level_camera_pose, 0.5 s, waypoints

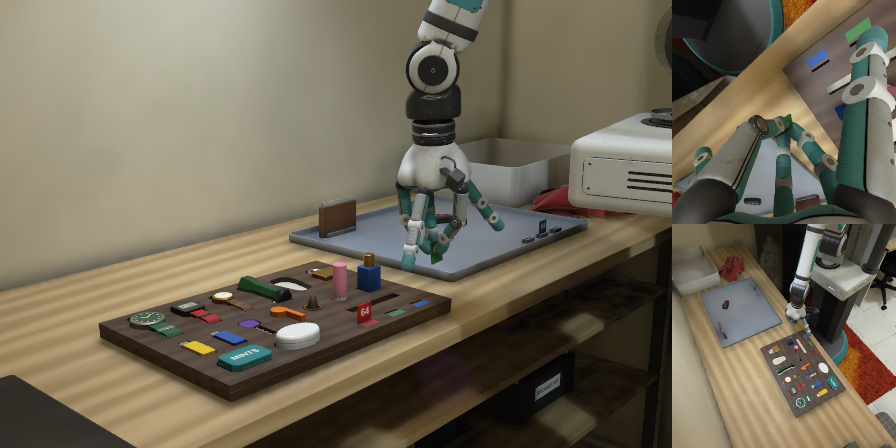R 142 313 1141, 5 100 6, -71 0 70, 2, tips 0 -6 146, 106 -34 136, 6 8 147, -7 8 148, -105 -34 137. Base. Camera 1179, 0 24 97, 100 1 0
R536578535505600506429500570002t500500500i500500500m500500500r500500500l500500500 B500500500

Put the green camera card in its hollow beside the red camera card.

R519582511511599511429501570000t500503498i501500499m497496498r504495497l499500499
